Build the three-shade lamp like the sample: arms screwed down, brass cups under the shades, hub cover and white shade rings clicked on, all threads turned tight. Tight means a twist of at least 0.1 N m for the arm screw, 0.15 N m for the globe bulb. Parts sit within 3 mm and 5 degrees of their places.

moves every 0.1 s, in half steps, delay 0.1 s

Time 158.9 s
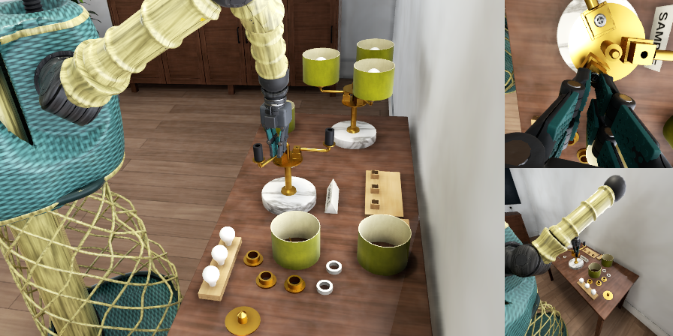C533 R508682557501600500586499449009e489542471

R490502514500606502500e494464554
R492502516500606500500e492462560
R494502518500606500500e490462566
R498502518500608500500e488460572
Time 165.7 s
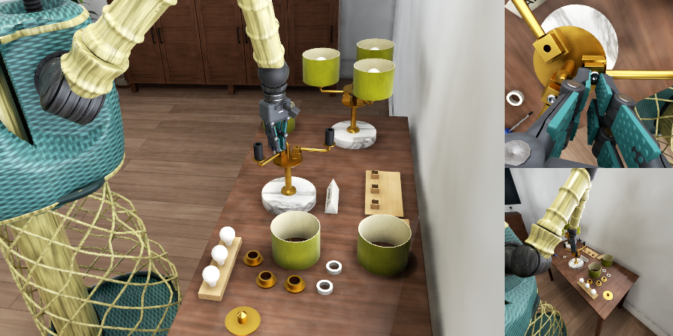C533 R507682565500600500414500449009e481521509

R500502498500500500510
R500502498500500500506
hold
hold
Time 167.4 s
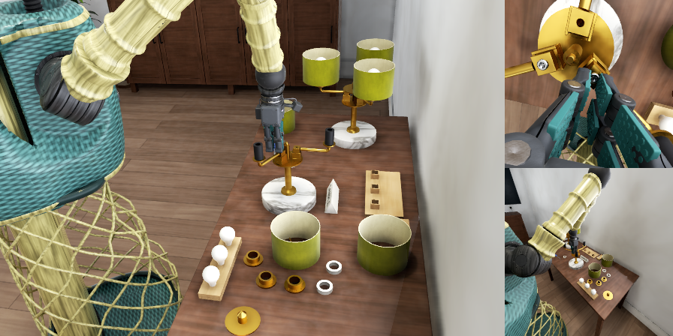C533 R506682562501600500475500403009e485528493

R500500508500544502500
R504500512500576502500e490478550
R508502512500596500500e484472568
R510502510500586498500e484474564
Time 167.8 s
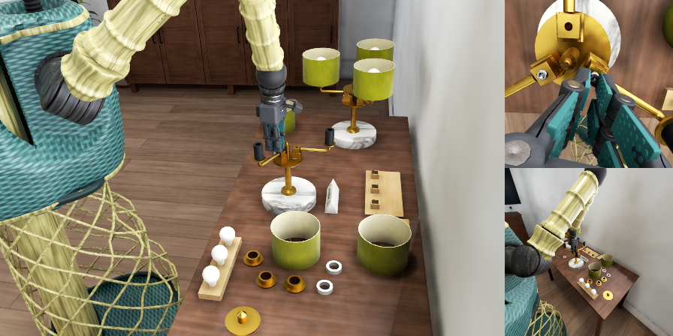C533 R506682564500600500446500416010e484525499

R508502506498562498500e488482546
R504502502500532500500e494490526
hold
hold
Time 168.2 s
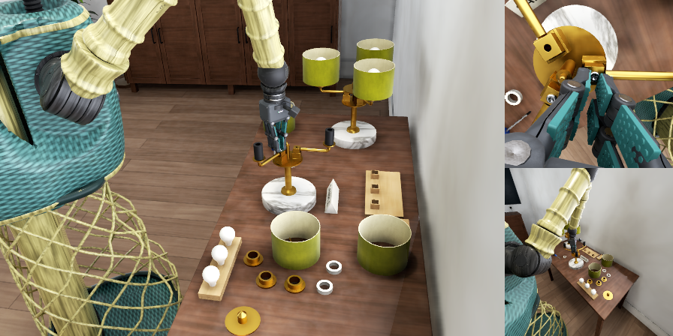C533 R507682565500600499414500448009e481521509

hold
R500502498500502500510
R500502498500502500506
hold
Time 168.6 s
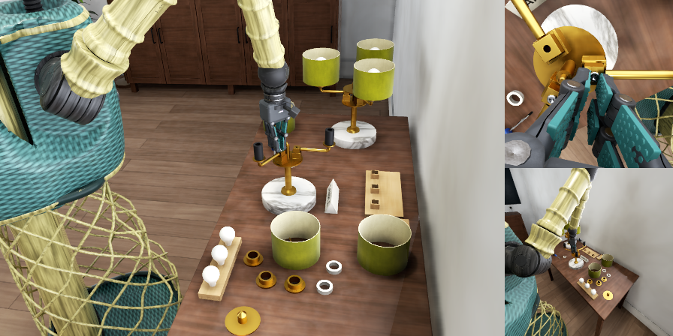C533 R507682565500600500414500450015e481521509

hold
hold
hold
R502488500
R506474498500498500500
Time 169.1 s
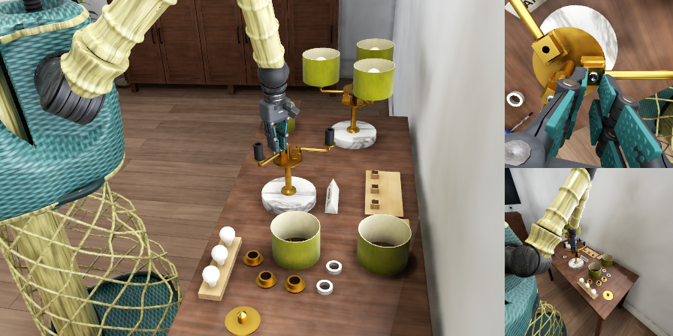C533 R507682565500600500413500450015e481521509

R520458488500494500500e488492446
R538450476500492500505e490498422
R562456462500488500500e498512412
R580468452500484500500e506526412
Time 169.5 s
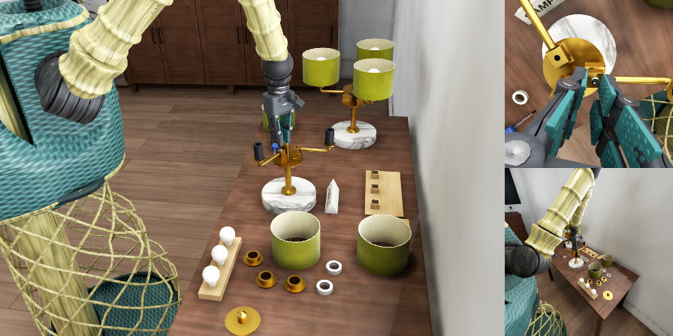C533 R512674562500600500415500447018e479519499

R588476448500482500500e510534416
R590478446500482500500e510536426
R588484446498482500500e512538438
R586494448498482498500e514540450
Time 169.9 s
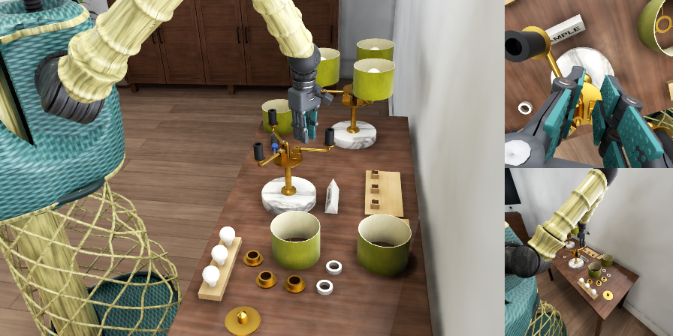C533 R530667551500600500423500437020e480526480

R582518450500482498500e522546464
R576540454500484498500e530552478
R572560456498486498500e538560488
R570570458498486498500
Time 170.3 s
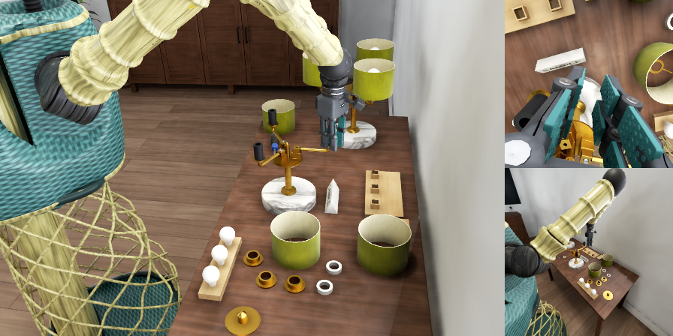C533 R548670540500600500431500427020e485537471

R568576460500486500500
R566576460500486498500
R566576458500486498500e536574494
R566574460500486498500e534576494
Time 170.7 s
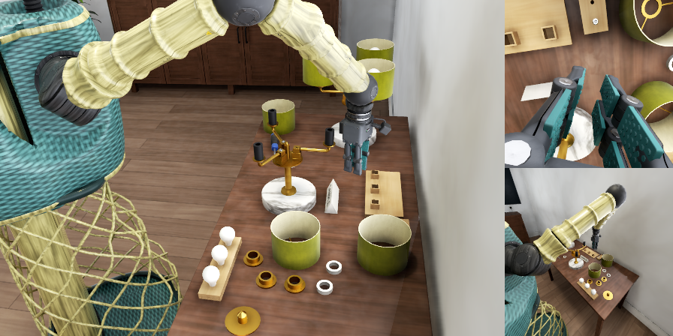C533 R563686530499600500439499420020e494551470

R566574460500486498500e532576500
R562568464500486498500e528570504
R546552474500490498500e522556504
R530532486500494498500
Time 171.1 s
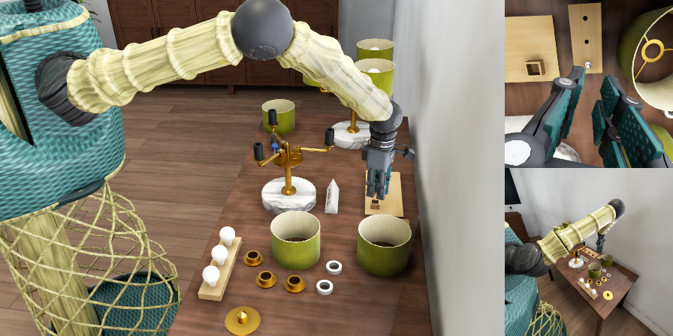C533 R577702521499600500448499414020e501568469

R514514494
hold
hold
R498498502500500498500
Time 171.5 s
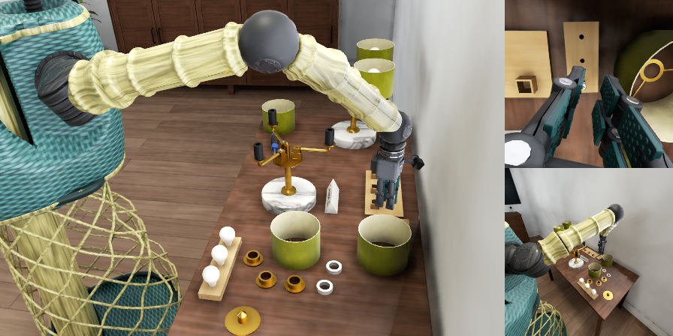C533 R582707518499600500451499413020e503573470

hold
hold
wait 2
R498498504
hold
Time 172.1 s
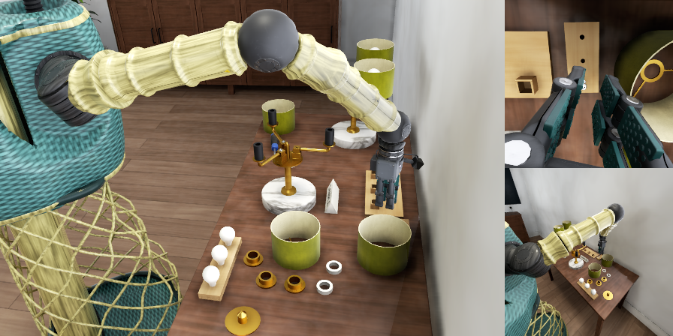C533 R582707519500600500451500413020e503573470

hold
hold
R498506502
R500518502
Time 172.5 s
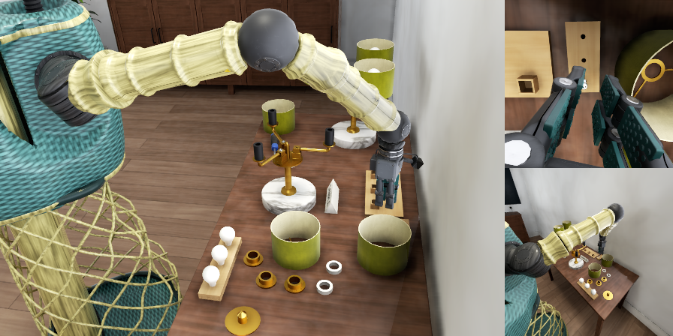C533 R582707519500600500451500413020e503572470

R500536502
R500548502
R500552502
R500544502e510532506
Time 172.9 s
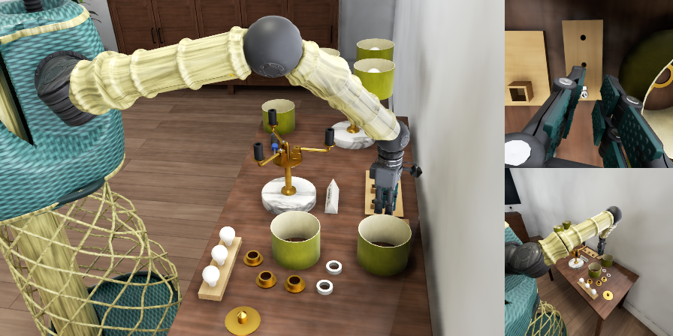C533 R582715519500600500450500413020e505576473

R500530502e506526500
R498518500e504514502
Re502504502
hold
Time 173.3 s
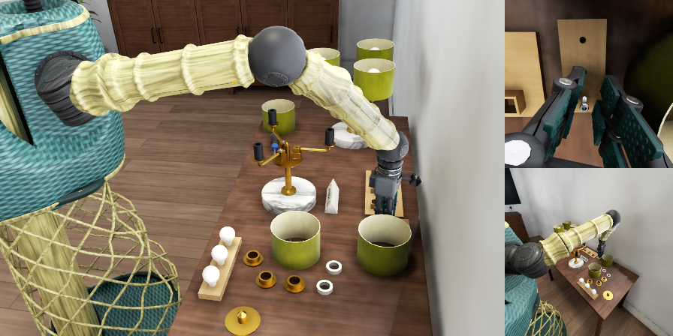C533 R582721519500600500450500413020e506582474

hold
R500500500502500500480
R500500500
R498498500500500500500
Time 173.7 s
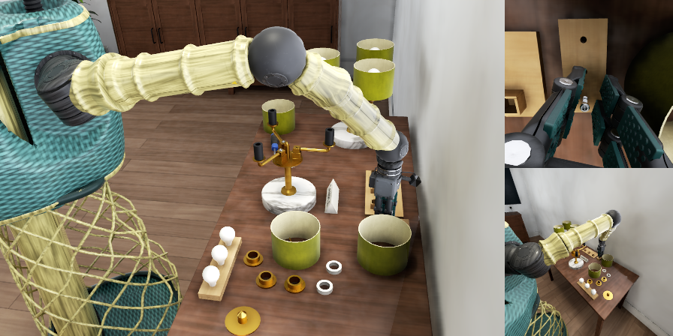C533 R582722519500600500450500413014e506582473

hold
hold
R500494500
R500486500
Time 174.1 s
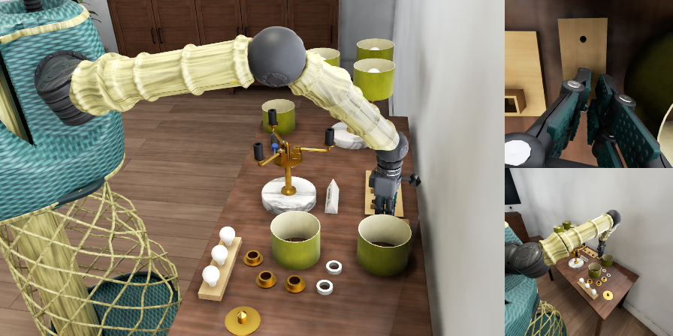C533 R582721519500600500451500413009e506582473

R498472502
R498460502
R500450502
R500448500
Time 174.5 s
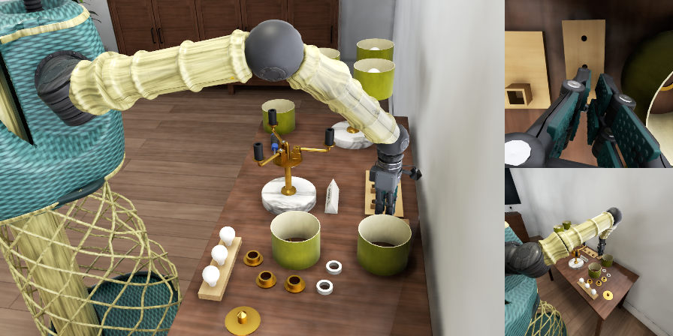C533 R582715519500600500451500413009e505578472

R500458500
R498472500
R500486500
hold
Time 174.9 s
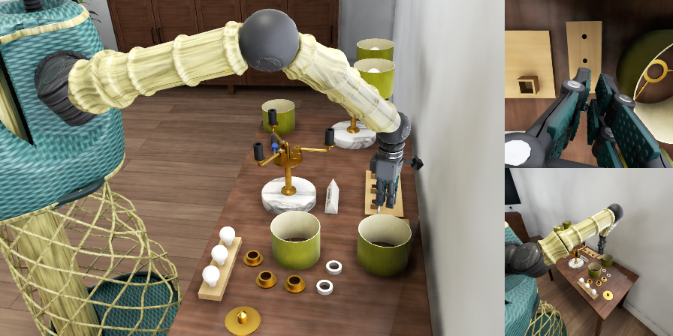C533 R582707519500600500451500413009e503573471

hold
hold
R490486510500492500500
R478470518500480500500e488482486
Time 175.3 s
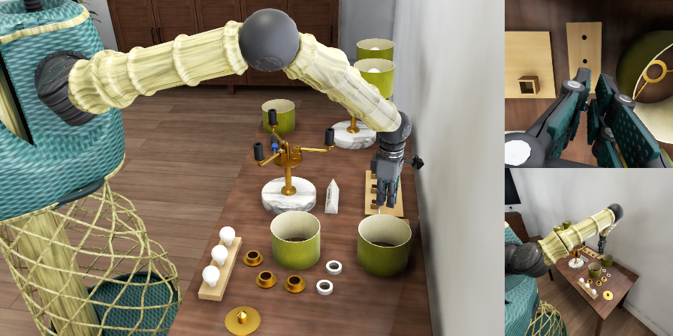C533 R582707519500600500451500413009e503573471

R464446530500464500500e480468478
R450430540500452500500e476458476
R444420548500444502500e474452478
R442418550500440502500e472454478
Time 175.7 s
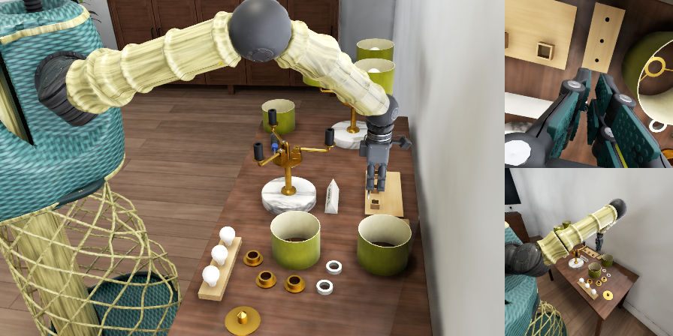C533 R573695526501600500478501402009e499566467

R442418550500440502500e472460478
R440418550500440502500e474466478
R440416550500440502500e474464482
R442418550500442502500e476466486
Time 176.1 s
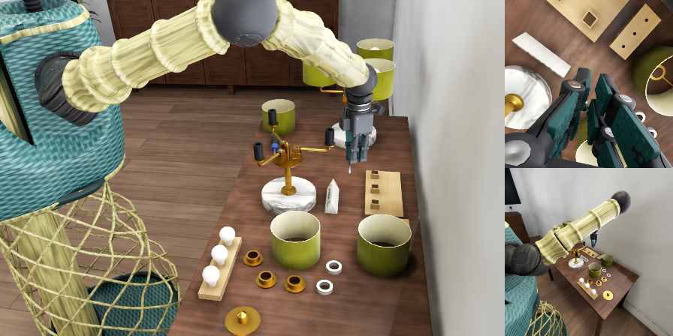C533 R561677537500600500523500403009e493557462

R442422550500440502500e480472488
R440430550498440502500e484478492
R438450552500438502500
R438472552500436502500
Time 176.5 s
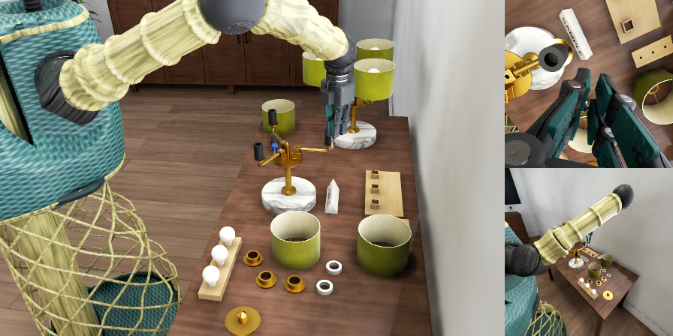C533 R548661547500600500563500422009e488550459

R436490554500434502500e506498514
R434504558500432502500e512504518
R432512556500430502500e514506522
R434514554500432502500e514506526
